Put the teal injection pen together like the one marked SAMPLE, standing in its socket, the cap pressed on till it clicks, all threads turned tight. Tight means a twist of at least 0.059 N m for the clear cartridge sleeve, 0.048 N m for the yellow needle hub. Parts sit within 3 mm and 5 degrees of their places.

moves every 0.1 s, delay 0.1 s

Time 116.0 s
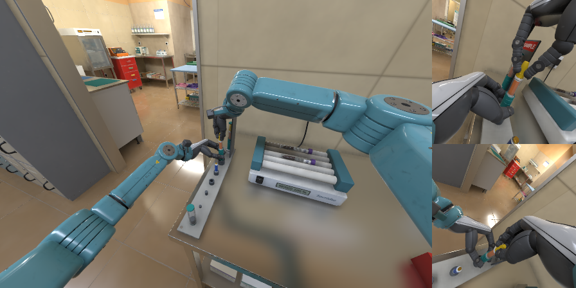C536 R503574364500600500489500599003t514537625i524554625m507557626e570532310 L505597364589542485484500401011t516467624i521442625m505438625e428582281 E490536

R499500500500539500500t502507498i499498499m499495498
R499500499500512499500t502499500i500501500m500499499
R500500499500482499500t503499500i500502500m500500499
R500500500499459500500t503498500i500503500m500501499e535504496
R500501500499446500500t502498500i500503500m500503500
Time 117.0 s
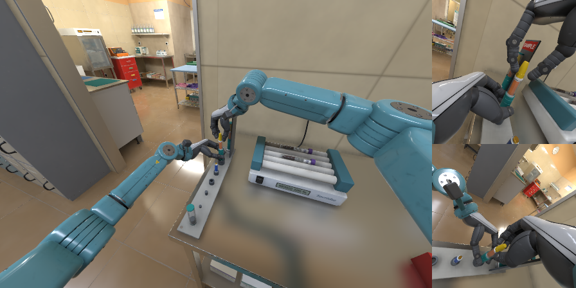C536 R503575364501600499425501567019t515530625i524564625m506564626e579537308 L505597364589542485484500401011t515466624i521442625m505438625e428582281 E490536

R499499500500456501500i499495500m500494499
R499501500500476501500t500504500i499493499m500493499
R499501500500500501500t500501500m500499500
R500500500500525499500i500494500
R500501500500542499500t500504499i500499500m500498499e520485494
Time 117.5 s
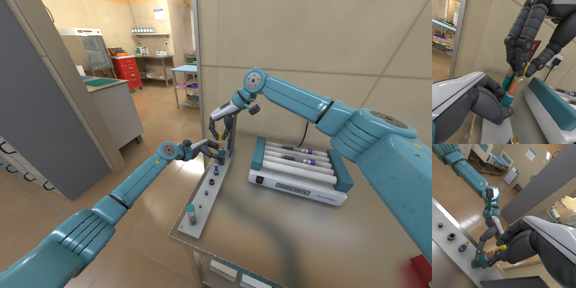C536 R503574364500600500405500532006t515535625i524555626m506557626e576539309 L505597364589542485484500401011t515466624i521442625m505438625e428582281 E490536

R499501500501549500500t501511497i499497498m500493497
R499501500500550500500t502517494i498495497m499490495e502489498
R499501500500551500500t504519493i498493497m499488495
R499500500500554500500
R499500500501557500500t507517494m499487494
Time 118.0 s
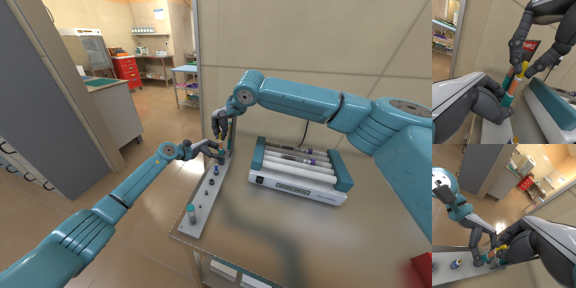C536 R503575364501600499465501594002t511538624i523553625m507558626e575532309 L505597364589542485484500401011t515466624i521442625m505438625e428582281 E490536

R499500500501558500500m499486493
R499500500500546500500t510517494i499496498e462492503
R499500500500523500500
R500499500500507500500t513517494i499499499
hold
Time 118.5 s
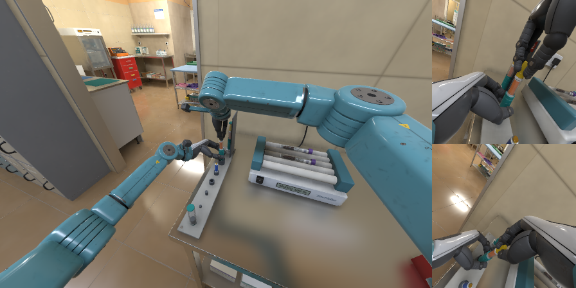C536 R503574364500600500535500594001t509539624i523550623m508559626e561529310 L505597364589542485483500401011t515466624i521442625m505438625e428582281 E490536

hold
Rt514517494
Lt501492498m499509496
hold
hold
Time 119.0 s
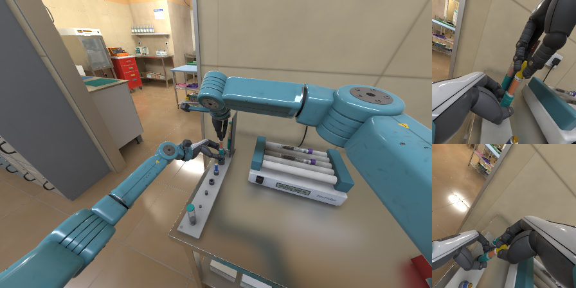C536 R503574364500600500536500593002t510539624i523552624m508559626e561529311 L505597364589542485483500401011t515466624i521442625m505438625e428582281 E490536

hold
R499499500500496500500t507509498i499498500m499492497
R499499500500489500500t499500500i500499500m500499500
R500500500499472500500t500499500i500501500m500501500
R500501500499454500500t500499500i500502500m500502500e539504495
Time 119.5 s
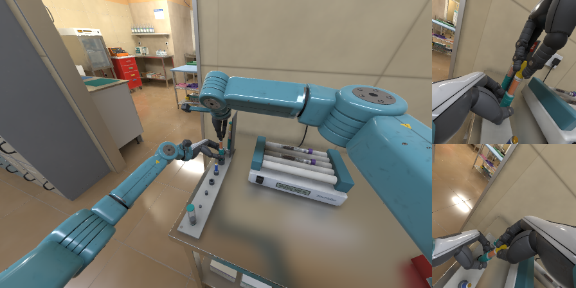C536 R503574364500600500524500597004t510537624i523552625m508559627e566530310 L505597364590542485484500401011t515466624i521442625m504438625e428582281 E490536

R501501499500445500500t501499499i500503499m500502499
R500500499500443501500t500498500i500503500m500503500
R500500500500446501500t502493500i500508500m500506499
R500500501500449501500t503494500i500510500m499505499
R499500500500450500500t504495500i500506501m499502499
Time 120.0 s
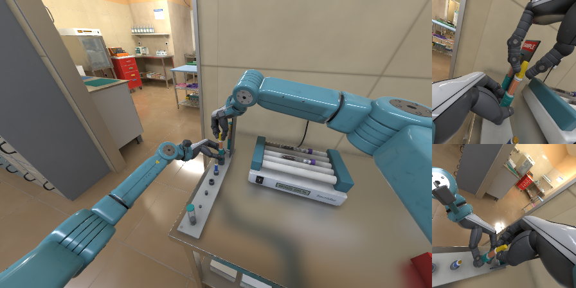C536 R503574364501600500435500576014t511533624i524559624m508564626e579536308 L505597364590542485484500401011t515466624i521442625m504438625e428582281 E490536

R499500500500450500500t503498500m499499500
R498500500500459501500
R499500500500477501500t501500500
hold
hold
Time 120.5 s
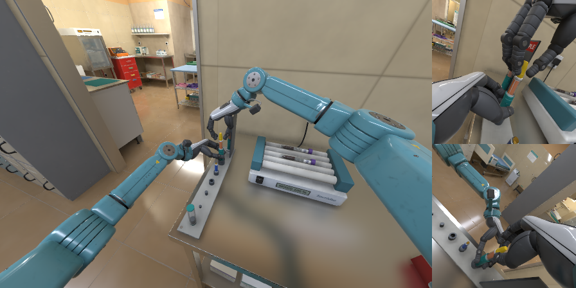C536 R503574364499600500402499520019t515529624i524564625m506564626e573541310 L505597364590542485484500401011t516466624i521442625m504438625e428582281 E490536

hold
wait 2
R499499501
R499499502t500502500i500497500m500496499
Rt500504500i500495500m500494499
R500500501i500495500m500494500
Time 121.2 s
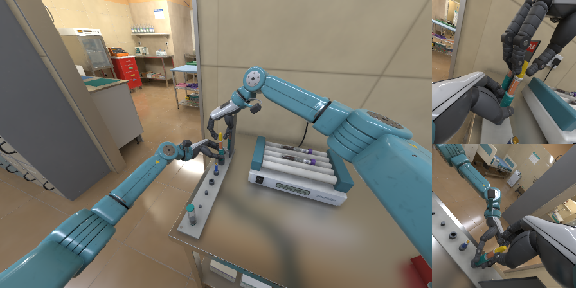C536 R503574364500600500402500521015t515531624i524561625m506561625e572541310 L505597364590542485484500401011t516466624i521442625m504438625e428582281 E490536

Rt500504500i500495500m500495500
Rt500504500i500495500m500496500
Ri500495500m500495500
Rt500499500i500494500m500495500
Rt500502499i500498499m500499499
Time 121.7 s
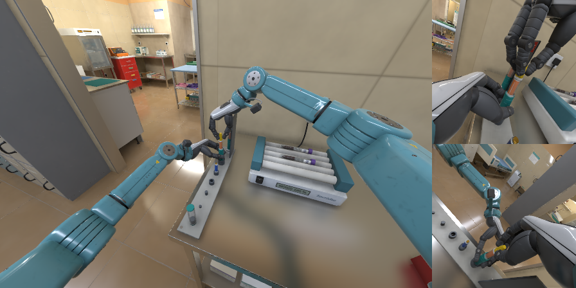C536 R503574365500600500402500521006t515534625i524555626m507556626e572541310 L505597364590542485484500401011t516466624i521442625m504438625e428582281 E490536

Rt501509497i499496498m499497497
Rt502517495i498495497m499495496
R499500500500501500500t502518494i498493497m499493496
R499499500500504500500t502516495
R499499500500510500500m500492497e508495498
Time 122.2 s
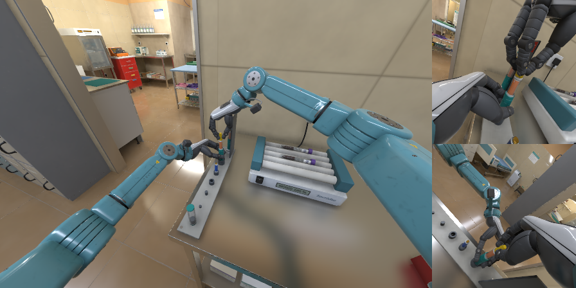C536 R503574365500600500403500523003t515537624i524554625m506556625e573541310 L505597364590542485484500401011t516466624i521442625m504438625e428582281 E490536

R499499500500525499500
R499500500500541499500
R499500499500548500500
R499500499500550501500m499490495
R499500500500551501500e491492502
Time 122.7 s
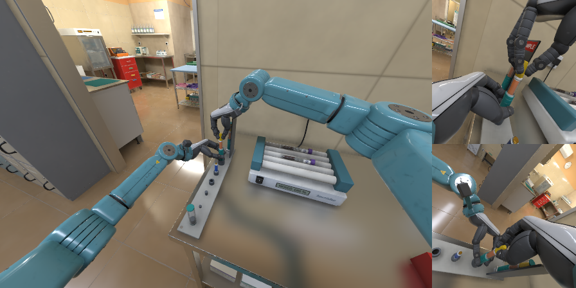C536 R503574365500600500439501579002t511537623i523552624m507557626e579535308 L505597364590542485484500401011t516466624i521442625m504438625e428582281 E490536

R498500501500554500500t507514495m499489494
R499500501500557500500
R499499501500558500500t511514495i499498499m499488494e456488506
R499499500501548499500e459488503 Lt499493497
R499499500501526499500t514513496m499487494
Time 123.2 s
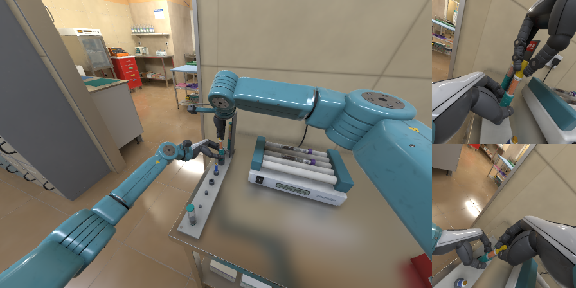C536 R503574365500600500529500596000t509539623i523549623m507558626e562530310 L505597364590542485483500401010t515465624i521442625m504438625e428582281 E490536

Rm499488495
R500499500
Lt500494498
Rt506511496
Rt499504499i500499500m500496498
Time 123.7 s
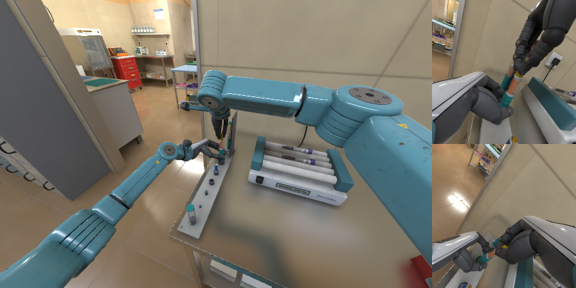C536 R503574365500600500536500593000t518540623i523550623m506558626e560529311 L505597364590542485483500401010t515466623i521442625m504438625e428582281 E490536

Rt495499500i500501500m500501500
Rt494498500m500502500
Rt495497500i500503500m500502500
Rt497497500i500503500m500503500
Rt498494500i501508501m500505500
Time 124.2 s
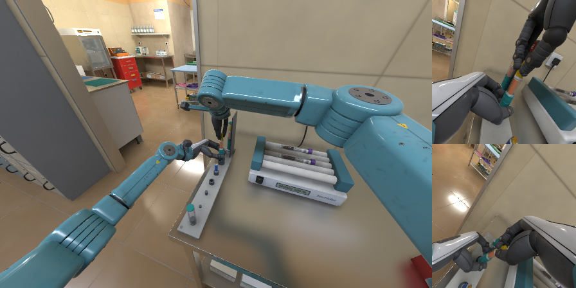C536 R503574365500600500536500593005t514536624i523551623m506561626e560529311 L505597364590542485484500401010t515466623i521442625m504438625e428582281 E490536

Rt500492500i501514501m500506499
Rt501494501i501516502m500503499
Ri500510501
Ri500503501
R499495500t501499500i500499500
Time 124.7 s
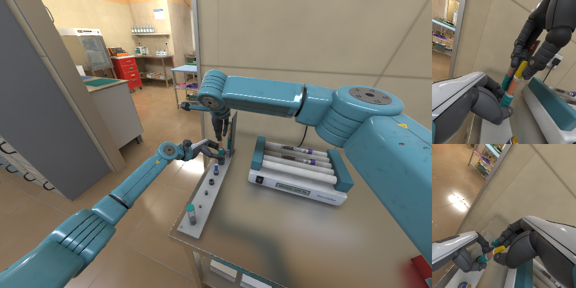C536 R503574365500600500536500593023t514529624i524567625m506566626e560529311 L505597364590542485484500401010t515466623i521443624m504438625e428582281 E490536

R499488499t501498500i500500501m500501500
R499482491502498501500t501494500i500504500m500505500
R499480481505495503500
R498485467509492504500e527491495
R495492455511489505500e530493494
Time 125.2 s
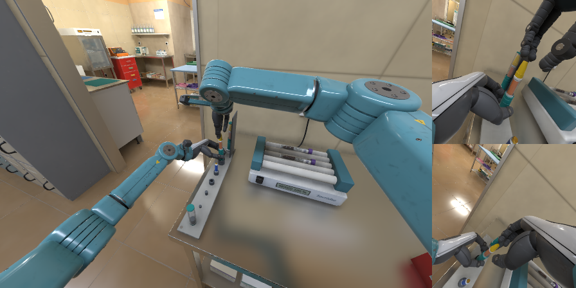C536 R502566357496600507530494595032t515523624i524570625m506571626e567526309 L505597364590542485484500401010t515466623i521443624m504439625e428582281 E490536

R491499449510487505500
R488504448509487505500
R485508450507487504500
R483510451506487503500e497501501
R482513452504487502500
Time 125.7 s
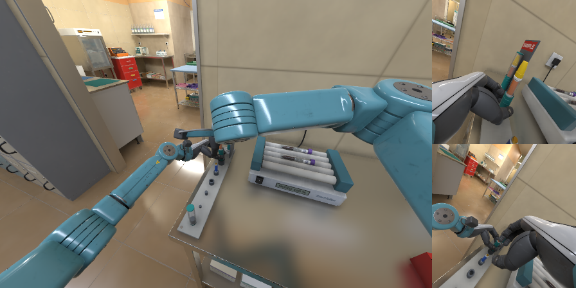C536 R495568332485596522508479597032t515523624i524570625m506571626e573526308 L505597364590542485484500401010t515466623i521443624m504439625e428582281 E490536

R481515453502487501500
R480518455501486500500
R479520458500486499500
R479522462499488498500e471508504
R481523467498490497500e471507503
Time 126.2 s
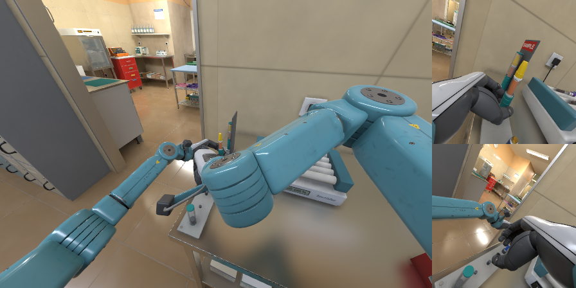C536 R485577309480596520485477596032t515523624i524570625m506571626e562530311 L505597364590542485484500401010t515466623i521443624m504439625e428582281 E490536

R485519477498493498500e478508502
R490514487e485506501
R495507494499499500500e493504500
hold
hold
